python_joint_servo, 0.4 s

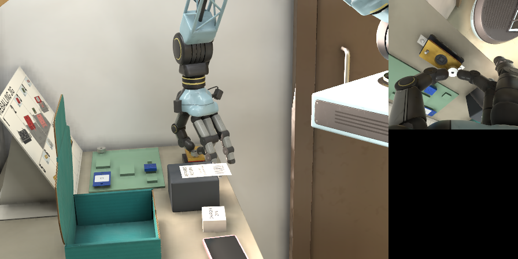R joints -72 47 -47 123 62 38 159, 502 293 55, 0 0 -100, -100 -1 0, 16, tips 0 -22 158, 30 98 175, 0 18 160, -30 97 175. Torso joints 585. Camera -705 1350 642, 72 -62 -31, -66 -75 -3
arm.servo_j([-1.261, 0.825, -0.827, 2.155, 1.076, 0.663, 2.782])
arm.gripper.move(0.016)
arm.move_thumb(0.000, -0.022, 0.158)
arm.move_index(0.030, 0.098, 0.175)
arm.move_middle(0.000, 0.018, 0.160)
arm.move_ring(-0.030, 0.097, 0.175)
torso.move(0.585)

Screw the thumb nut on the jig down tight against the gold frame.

arm.servo_j([-1.259, 0.826, -0.824, 2.154, 1.075, 0.662, 2.777])
arm.gripper.move(0.022)
arm.move_thumb(0.000, -0.024, 0.158)
arm.move_index(0.030, 0.103, 0.172)
arm.move_middle(0.000, 0.021, 0.160)
arm.move_ring(-0.030, 0.102, 0.174)
